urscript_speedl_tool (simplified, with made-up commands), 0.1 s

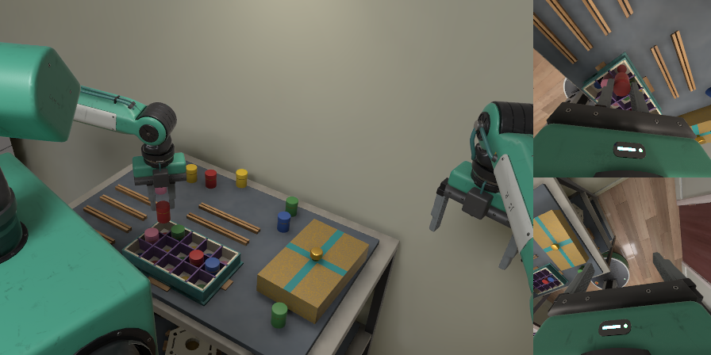R 355 543 611, 0 100 0, 72 0 -70, 110. L -201 739 920, 0 100 0, 97 0 24, 30. Base. Camera 858, 3 58 82, 100 -5 0

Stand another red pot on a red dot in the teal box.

right: speedl(in_tool([0.000, 0.000, 0.000, 0.00, 0.00, 0.00]), a=5)
right: rq_move(0)
left: speedl(in_tool([0.011, -0.002, 0.119, 0.00, 0.00, 0.00]), a=5)
left: rq_move(208)
set_base([0.000, 0.000, 0.00])
